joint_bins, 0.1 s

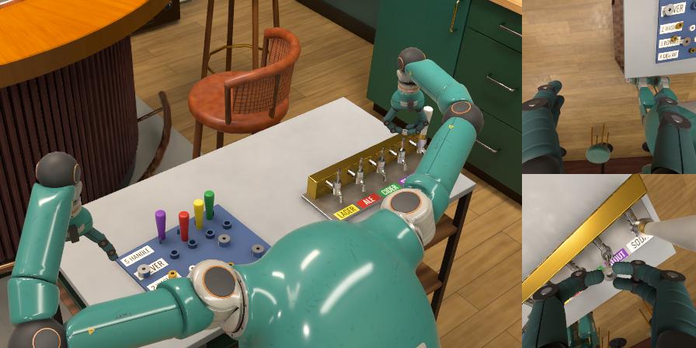R joints 107 90 -92 57 -77 89 -71, 511 -607 150, -4 -7 -100, -48 -87 8, 10, tips 0 -15 130, 12 12 130, -12 12 130. L joints 133 124 -75 123 -58 115 -56, 276 421 307, -1 -1 -100, 0 -100 1, 126, tips 0 75 145, 12 -74 147, -12 -74 147. Torso joints 415. Base. Camera -745 634 1335, 67 -41 -62, -50 -87 4

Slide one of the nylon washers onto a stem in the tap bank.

128 127 127 129 126 128 130 0 128 128 128 128 128 128 128 128 128 128 128 128 128 128 128 128 255 128 128 128 128 128 128 128 128 128 128 128 128 128
